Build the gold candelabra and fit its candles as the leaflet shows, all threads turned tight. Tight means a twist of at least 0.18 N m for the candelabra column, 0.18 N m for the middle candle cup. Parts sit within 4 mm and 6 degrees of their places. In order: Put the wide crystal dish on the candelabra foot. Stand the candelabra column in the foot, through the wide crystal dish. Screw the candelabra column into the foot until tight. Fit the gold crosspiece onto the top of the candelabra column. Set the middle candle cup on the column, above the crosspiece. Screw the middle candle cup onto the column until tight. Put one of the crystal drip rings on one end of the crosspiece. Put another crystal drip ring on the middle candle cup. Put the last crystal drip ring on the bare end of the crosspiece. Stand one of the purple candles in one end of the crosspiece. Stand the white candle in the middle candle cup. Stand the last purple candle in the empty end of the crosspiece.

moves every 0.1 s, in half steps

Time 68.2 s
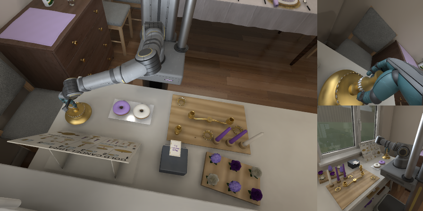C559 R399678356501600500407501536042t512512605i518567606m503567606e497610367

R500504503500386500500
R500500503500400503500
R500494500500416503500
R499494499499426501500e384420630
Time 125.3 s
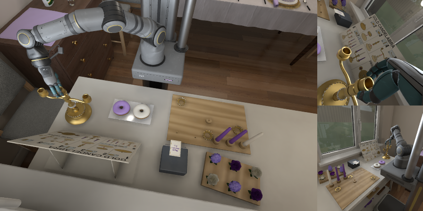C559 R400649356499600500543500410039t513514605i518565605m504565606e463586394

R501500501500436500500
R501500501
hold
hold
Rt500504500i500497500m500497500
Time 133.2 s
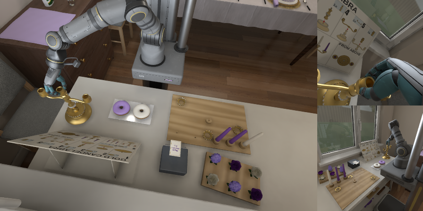C559 R400649356501600500435500424023t513522604i518556606m503559606e484574394

R499502501503612500500
R499500501501612501500
R499500501501612501500e577614397
R499498501503614500500
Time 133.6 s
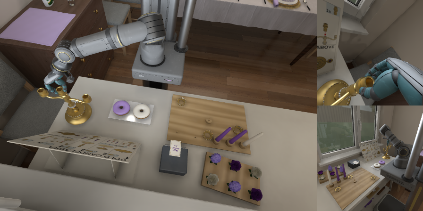C559 R399649356501600499401501487023t514522604i518557606m503559606e499585379

R499498501503614500500
R499498501503614500500
R500498503503614500500
R500498503500614500500e422570484
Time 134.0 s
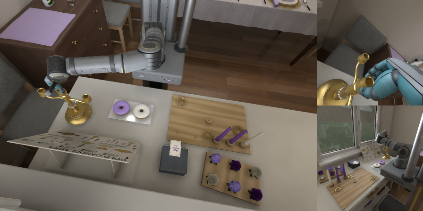C559 R399649356501600500418501557023t514522604i518557606m503559606e498607368

R500500503500612500500
R503500503500598500500t501514496i499488496m501492496
R503498503500578500500
R503498503500548500500
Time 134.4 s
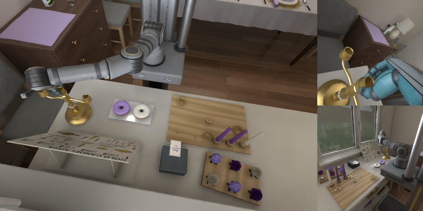C559 R399649356500600500464500593023t514522604i519556605m503559605e481614370

hold
hold
hold
Rt500512497i499492498m500494498
R503498500499498499500t500504499i499497499m500498499
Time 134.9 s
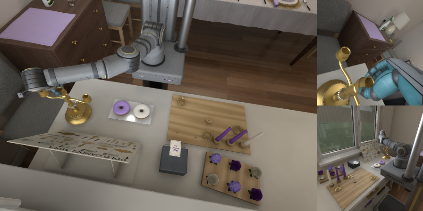C559 R399649356500600500469500595023t514521604i519556605m503559605e477614371

R503498500499494499500t500499500i500501500m500501500
R503498500499488499500t500499500i500501500m500502500
R503498500500472500500t500498500i500502500m500503500
R503498500500452500500t500498500i500502500m500503500
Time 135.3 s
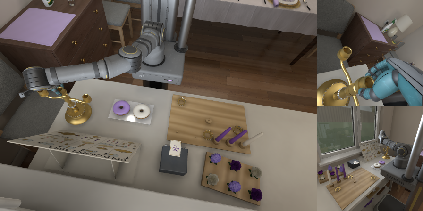C559 R399649356501600500462500592027t514519605i519558606m503560605e480613370

R503498500500422500500t500495500i500507500m500506500e587492480
R503500500500400500500t499495500i499507500m500504500
R501500501500388500500i499505500
R501500501500386500500t499498500
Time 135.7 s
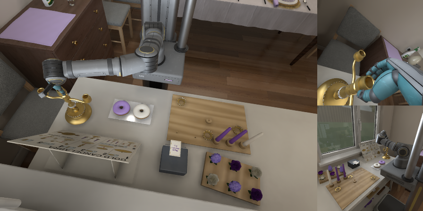C559 R399649356501600500417501556038t514515605i518565606m503565605e497609368

R500500503501386501500t499499500e545404534
R499500501500386503500
R499502501500384503500e473370579
R499502501500384500500
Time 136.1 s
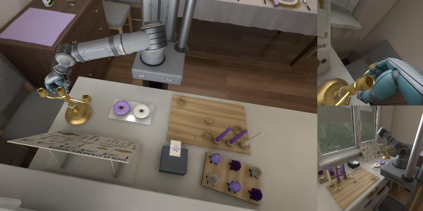C559 R400650356501600500401501484039t513514605i518565606m503565605e500588377

R499498501500384500500
R497494500499384501500e411436586
R497492497499384501500
R497494497499382501500
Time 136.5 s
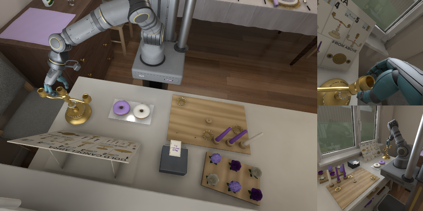C559 R400650356500600501438501421039t513514605i518565606m503565605e484574393

R499496499499382501500
R499498501500382500500
R499502501500384500500e409564495
R499502501500386497500
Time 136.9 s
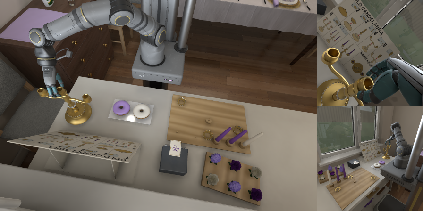C559 R399649356498600500510501400039t513514605i518565606m503565605e468581395

R500504503500402497500
R500502503501422499500
R501500501500454500500
R501500501500480500500
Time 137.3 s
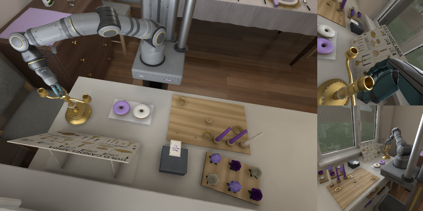C559 R399649356499600500559501419039t513514605i518565606m503565605e456592395

hold
R500500500
hold
Rt500505500i500494500m500495500
hold
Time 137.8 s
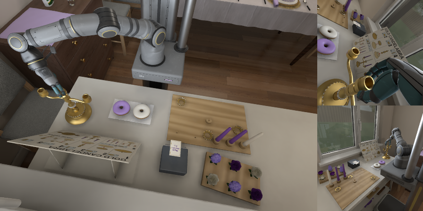C559 R399650356499600500561500421035t513515605i518563606m503563605e456593395

Rt500505500i500494500m500495500
R501500499500502500500t500505500i500494500m500495500
Rt500504500i500494500m500495500
R501498499500504500500t500499500i500493500m500495500
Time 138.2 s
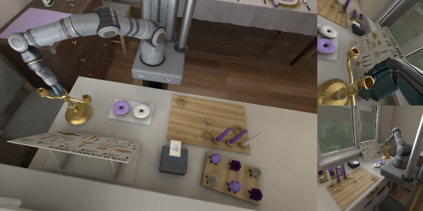C559 R399650356499600500560500420026t513519605i518557606m503557605e456592395

R500502500500508500500i500498500m500495500
R500508500500514500500t500506499i500495499m500499500
R499512501500528500500t501515496i499492497m500498498
R499516501501544499500t502522494i499488496m501496498
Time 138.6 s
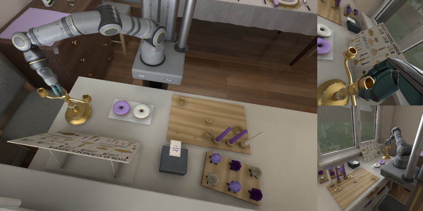C559 R400650356499600499549500413024t513519604i518555606m503557605e458590395

R497518500501568499500t502522494i499488496m501494498e546458491
R497518500503590500500t502520494i499487496e566448491
R497518500503606500500e580442493
R499518501503614500500e585448497
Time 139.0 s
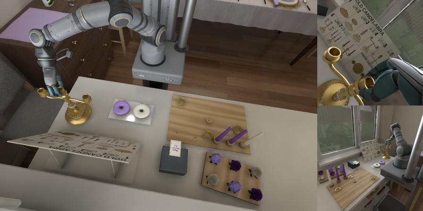C559 R399650356499600499493499400023t512520604i518555605m503557605e469580395

R499518501503616497500e585458494
R500518503503616497500e583474487
R501520501504614498500e582494470
R503520503504614498500e586524443
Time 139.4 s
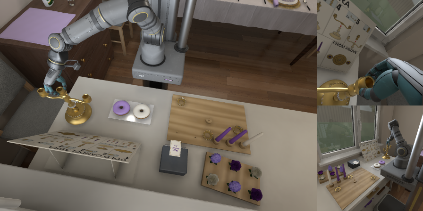C559 R399650356500600499427499432023t513521604i518556606m503558605e485574393

R501522501503614497500e589564411
R501520501503614497500
R503518500504610498500
R503518500504600498500
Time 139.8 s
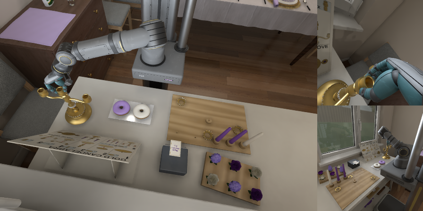C559 R399650356499600499400499497023t513521604i518556606m504558605e500589376

R503518500503590497500
R503518500501582496500
R503518503501578496500e472576474
R504518501501574496500
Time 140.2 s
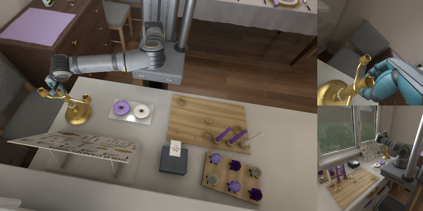C559 R399650356499600500412499547023t512521604i518556606m504558605e500606368

R503518500501570496500
R503518500501568496500
R504518501498566496500
R504518501498564496500
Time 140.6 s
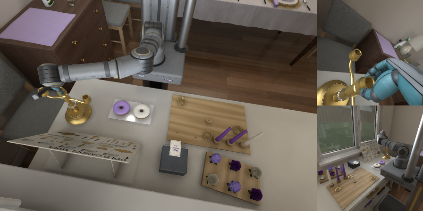C559 R399650356499600500439499580023t511521604i519556606m504558605e491612367

R506518500498560496500
R506518500498556496500
R506518500498542496500
R507518501498524496500
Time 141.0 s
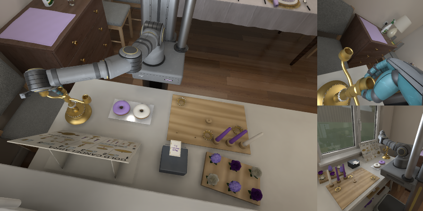C559 R398650356498600501466499594023t507521604i519554605m505559605e479614370

R508518500
hold
hold
R507512498t505514497i498491497m499494498
R507506498t502505499i499497499m500498499
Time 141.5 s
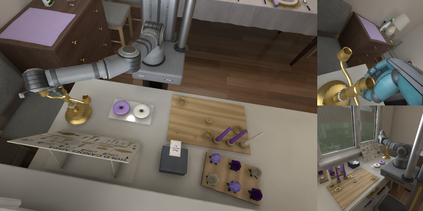C559 R398650356499600501468499595023t507521604i519554605m504558605e478614370

R507502498498498496500t500499500i500501500m500501500
R507498498498490496500t500499500i500501500
R506498500500474497500t500498500i500502500m500502500e536498490
R504498501500456497500t500497500i500502500m500503500
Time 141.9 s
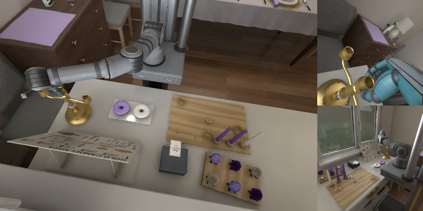C559 R399650356500600500458500591027t507519604i520558606m504560605e481613370

R503498500499440499500t501494500i499506500m500506500e567494484
R501498499500432500500t503494501i499509500
R500500500500430500500t504496501i498508500m499503500
R500500500501436501500i498503500
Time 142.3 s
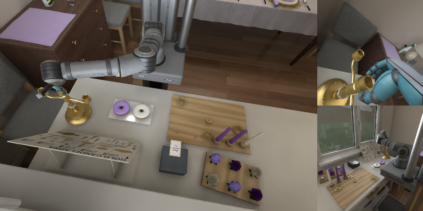C559 R399650356501600500424501565040t510513604i519566606m504565605e493611367

R500500500500456500500t503500500i499500500
hold
hold
hold
hold
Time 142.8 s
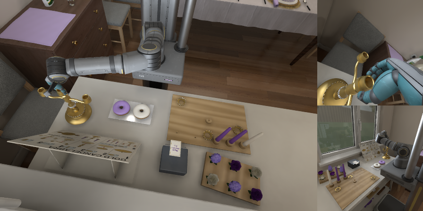C559 R399649356501600500415501553039t512514604i518566606m503565605e497608368

hold
Rt500505500i500494500m500495500
R500500500500502500500
Ri500494500m500495500
R500500500500502500500t500504500i500494500m500495500
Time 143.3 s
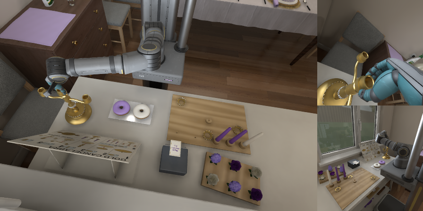C559 R399649356501600500416501554029t513518604i518560606m503560605e497608368

R500500500500504500500t500504500i500499500m500495500
R500502500500506500500m500499500
R500506500500512500500t500504500
R500510500500520500500t500502499i499495499m500498499
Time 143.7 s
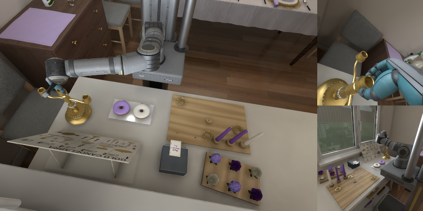C559 R399650356500600500419500559026t512521604i518560606m503559605e497609368

R500514500500536500500t501509498i499490498m500495499
R500518500500554500500t502516496i499486497m500492498
R501518501500562500500t503516496i499488497m500493498
R503518500500564497500i499489497e438528508
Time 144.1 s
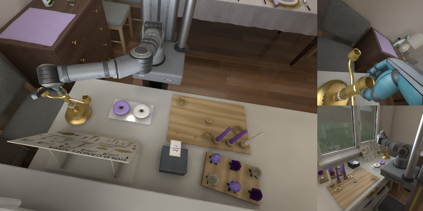C559 R399650356499600500442499581023t508521604i519555605m503558605e490612368

R504518501498560496500t506518495i499489497m500493498
R504518501498554496500t507518495
R506518500498536496500
hold
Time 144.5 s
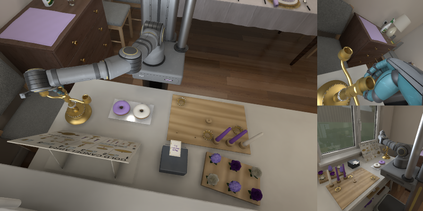C559 R399650356499600501467499594021t503522603i521554605m503558605e479614370

hold
hold
Rt511523493i496487495m500491497e501494501
Rt511524492i496486495m500490497e497480503
Rt511525492i496485495e497466509
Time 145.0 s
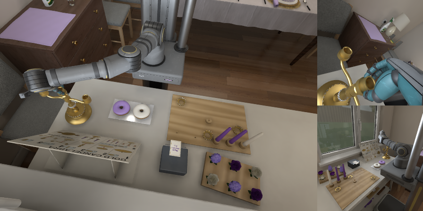C559 R399650356499600501468499595021t503522603i521554605m503558605e478612371

Rm501490497e495460511
Rt512526491e493458516
R507518501t512527490i496484494m501489497e488458516
Rt512528489i496483493m501489496e486462517
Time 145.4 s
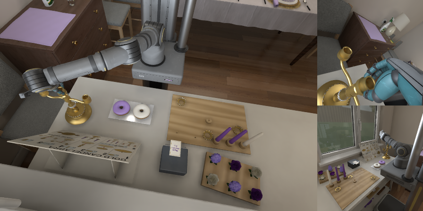C559 R399650356499600501468499595021t503523603i521554605m503558605e477604373

Re485466519
R506516500t512527491i496484494m500490497e484472520
R506514500t510512498i496496499m500500499e486480515
R506510500t508490502i497513502m500513501e490488510
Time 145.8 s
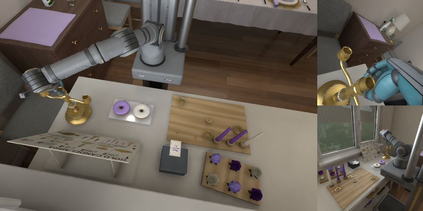C559 R399650356499600501468499595021t503522603i522554605m503558605e475598377

R506508500t509479502i498523501m500516501
R504506501498504496500t510476501i498526500m500520500
R501500501t505483499i497522498m500512499
R500486500t502493499i498507499m500506499
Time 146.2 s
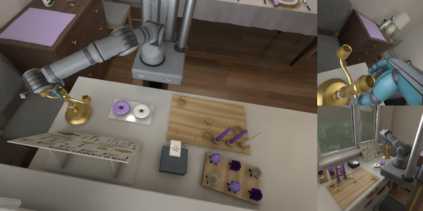C559 R399651357500600500469500595064t513501605i519579605m503577605e474598378

R501466499t500499500i499499500m500501500
R508450497500496500500
R525442491500486500500
R552444483500476500500
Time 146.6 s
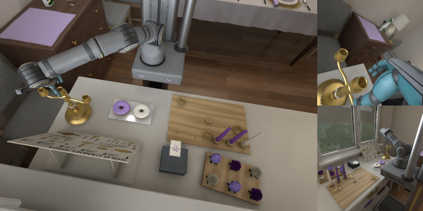C559 R401643356501600500466500594066t513500605i518579605m503578605e476594379

R583454473500466500500
R606464465500460500500
R626472462500454500500
R635480462500450500500
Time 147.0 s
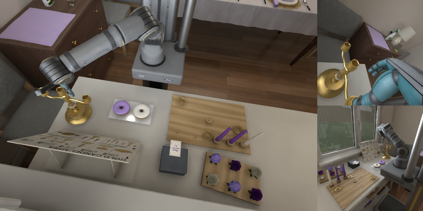C559 R420635350500600500444500583065t513500605i518579605m503578605e494581383

R637486464501448499500
R639492466501446499500
R640496467501444499500
R640498470500442500500
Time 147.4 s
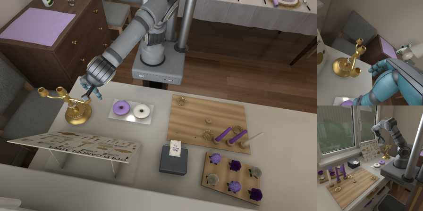C559 R446633343500600500418500558065t513500605i518579605m503578605e509571396

R641500473500440500500
R641502475501440499500
R642506477501438499500
R642508480501438499500
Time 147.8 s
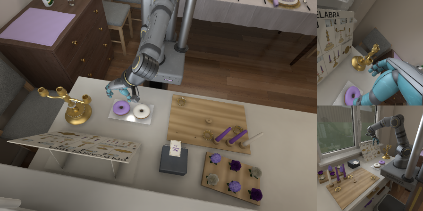C559 R473634338500600500402500522065t513500605i518579605m503578605e513565409

R642510482500436500500
R641510487501436499500
R643512491500436497500
R641514495500436497500
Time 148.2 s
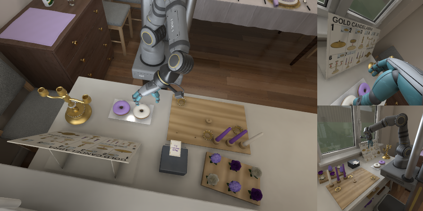C559 R500636335500600501402500480065t513500605i518579605m503578605e512562416

R640518500500434500500
R640518502500434500500
R640522505501434499500
R639522509500434497500
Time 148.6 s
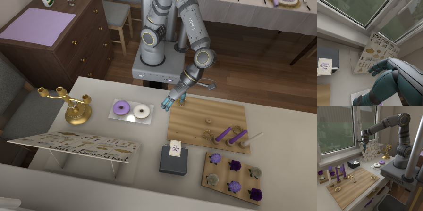C559 R527639336499600501420500440065t513500605i518579605m503578605e515562418

R639524512500434497500
R639526518500436497500
R638528519501436499500
R637530521500436500500e544514503
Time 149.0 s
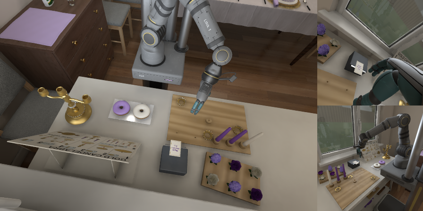C559 R554644339499600501452500412065t513500605i518579605m503578605e520564419

R635534520499436499500
R635538517500436497500
R633542512501438499500
R632546505501440499500
